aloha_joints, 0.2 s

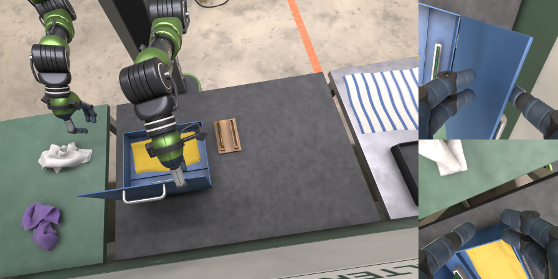R joints -15 -6 117 -25 -70 -144, 503 -158 166, 14 0 -99, -93 34 -13, 26, tips 0 -22 146, 12 21 146, -12 21 147. L joints -6 31 88 -14 -60 -162, 765 173 308, 34 0 -94, 92 18 34, 26, tips 0 23 145, 12 -21 147, -12 -21 147. Torso joints 766. Base. Camera 887 264 835, -36 -2 -93, 15 99 -7
[-0.112, 0.536, 1.535, -0.244, -1.049, -2.824, 0.21, 0.000, 0.023, 0.145, 0.012, -0.021, 0.147, -0.012, -0.021, 0.147, -0.264, -0.098, 2.038, -0.435, -1.223, -2.515, 0.21, 0.000, -0.022, 0.146, 0.012, 0.021, 0.146, -0.012, 0.021, 0.147, 0.766, 0.000, 0.000, 0.000]

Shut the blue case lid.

[-0.129, 0.314, 1.818, -0.268, -1.033, -2.806, 0.21, 0.000, 0.022, 0.145, 0.012, -0.021, 0.147, -0.012, -0.021, 0.147, -0.264, -0.097, 2.037, -0.436, -1.222, -2.515, 0.21, 0.000, -0.022, 0.146, 0.012, 0.021, 0.147, -0.012, 0.021, 0.147, 0.766, 0.000, 0.000, 0.000]
